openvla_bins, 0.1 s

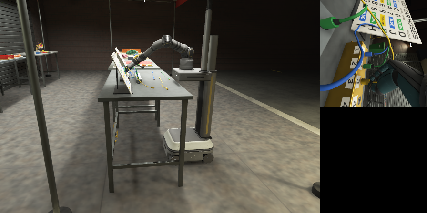R -328 -329 1969, -60 67 45, -53 9 -84, 0, tips 9 33 103, 13 49 105, 5 37 58. Base. Camera 1203, 2 -95 -31

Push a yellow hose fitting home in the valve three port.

128 128 127 128 128 128 1 128 128 128 128 128 128 128 128 128 128 128 128
